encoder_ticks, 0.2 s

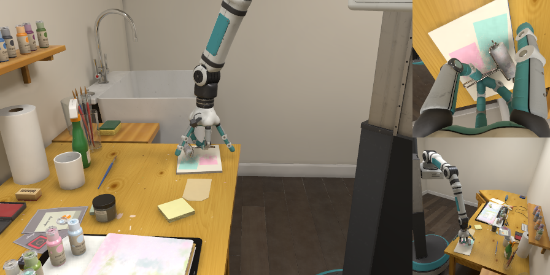R joints 73 91 62 12 24 29, 247 -552 44, 9 -2 -100, -39 -92 -1, 7, tips 0 -12 132, 94 -30 144, 6 9 132, -7 9 133, -97 -31 142. Torso joints 970. Camera 972 382 572, -57 -72 -38, -77 63 -3
2882,3088,2752,2182,2322,2377,7,0,-12,132,94,-30,144,6,9,132,-7,9,133,-97,-31,142,970

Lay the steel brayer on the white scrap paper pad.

2881,3127,2705,2153,2327,2406,0,0,-7,128,94,-30,144,1,3,125,-5,7,131,-100,-32,140,970
